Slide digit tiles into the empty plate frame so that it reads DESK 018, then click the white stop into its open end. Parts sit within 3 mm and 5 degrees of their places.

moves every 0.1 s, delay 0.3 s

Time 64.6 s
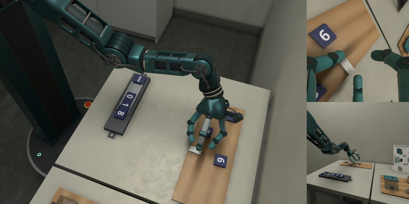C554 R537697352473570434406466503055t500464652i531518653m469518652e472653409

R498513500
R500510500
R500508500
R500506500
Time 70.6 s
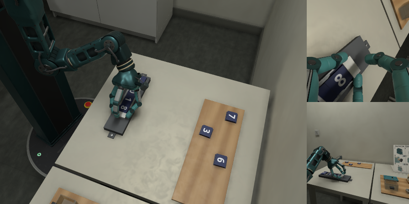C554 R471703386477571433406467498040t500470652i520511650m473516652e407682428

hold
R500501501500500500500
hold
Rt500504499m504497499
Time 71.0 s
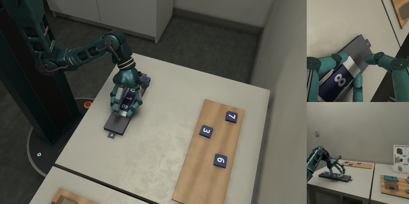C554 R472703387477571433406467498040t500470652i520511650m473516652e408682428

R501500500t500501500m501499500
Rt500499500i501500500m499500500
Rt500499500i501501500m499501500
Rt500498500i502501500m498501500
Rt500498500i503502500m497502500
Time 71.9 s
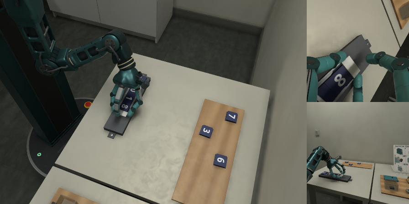C554 R472703387477571433406467497045t500467653i523513651m472516652e408682428

R500500500501500500500m495503501
R499500496507500497500
R497500491514500495500m495503501
R495500487517500494500
R495501485518500494500m496502501
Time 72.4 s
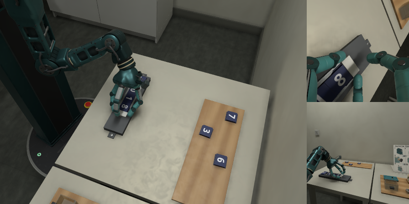C554 R472703387477572434406467497047t500466653i523513651m470517651e408682428

R494501483518500494500
R495502482517500494500
R501501485510500496500
R509500489m499500501
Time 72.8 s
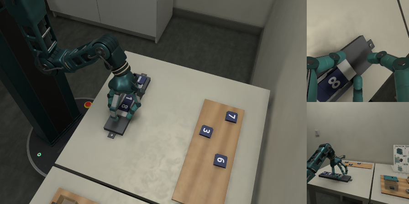C554 R470703383484588455403477490049t500466653i523513651m468519652e410682428

R515500493500500500500m500500501
R516500497m502499501
R512500504
R507500508m502499500
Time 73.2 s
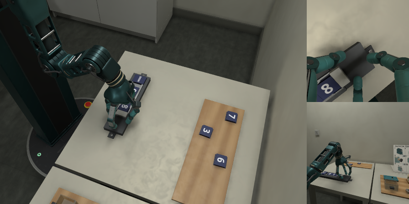C554 R472704377488593466402483487050t500466653i523513651m466520653e415681425

R503500508
R502500506m501499499
R502500506
R502500507
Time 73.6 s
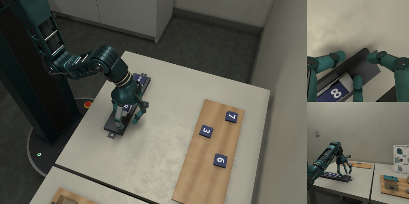C554 R476704379488593466402483487049t500466653i523513651m468518653e417681424

R502500506
R502501505
Ri501501500
R501500502
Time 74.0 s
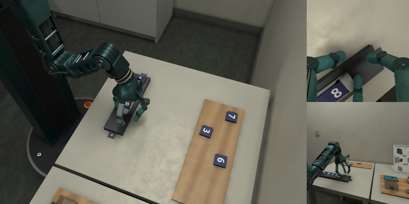C554 R477704382488593466402483487048t500466653i523513651m469518652e416681425

R500498499
R499496497
R499493498i503502501
R501491502i504502501m501500500
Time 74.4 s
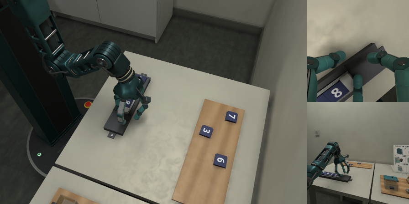C554 R477704383488593466402483487048t500466653i524514651m470517652e417681425

R503493507i504502502
R504496511i503502501
R504500511
R503503508
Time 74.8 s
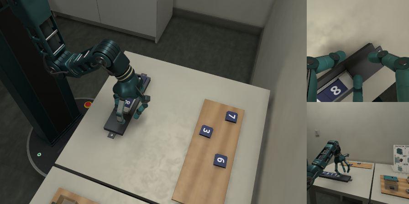C554 R477701383489593466402483487050t500466653i527516651m470517652e418681424

R501506503
R500507501
R500507500
R500508500
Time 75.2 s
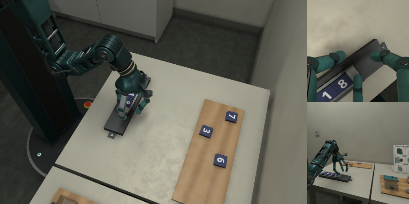C554 R479701387488593466402483487052t500466653i529517652m470517652e418681425

R501509499m498501502
R502509498
Rm496502504
Rm495503505
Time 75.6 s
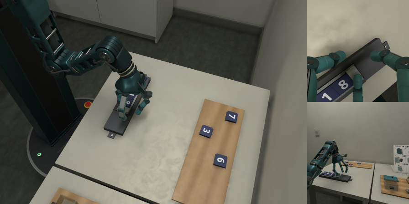C554 R478703387488593466402483487050t500466653i529517652m473516650e417681425

hold
Rm494503506
R502508498t500497500i503502500m491505506
R502502498t500491500i508504500m484509505
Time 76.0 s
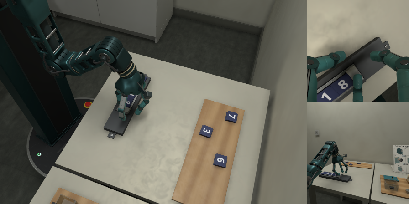C554 R478703387488594467402482487049t500466653i529517652m473516650e417681425

R502497498t500491500m481511504
R501497499m480512503
Rm482511501
Ri501501500m485508500
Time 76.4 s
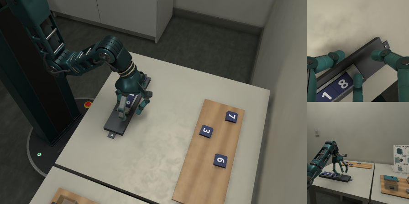C554 R479702387488593467402483487058t500461653i534519652m471517653e418681425

hold
R499502500m491505500
R499499500m494503500
R499492500m495503500e498491501
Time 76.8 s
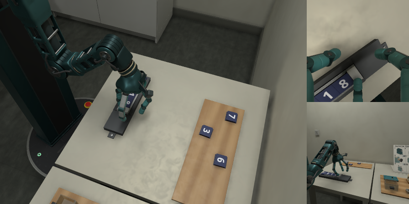C554 R479701387488593466402483487073t500457653i537521652m458524654e418681425

R499484500m499501500e497482501
R500478500m507496499e499477500
R500474500m509495499e502478499
R500473500m508495499e503478499
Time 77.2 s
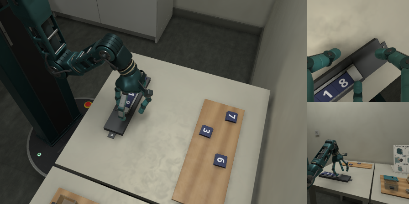C554 R479698387488593466402483487078t500457653i537521652m452528654e418678425

R500477500e501478500
R500479500e500478500
R500480500e500479500
R500480500e500479500
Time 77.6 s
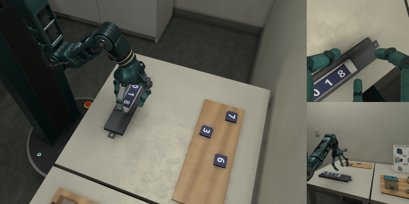C554 R479687387488593466402483487071t500457653i537521652m461523653e419668424

R500479500e501479500
R500479500e500479500
R500480500e500479500
R500480500e500479500
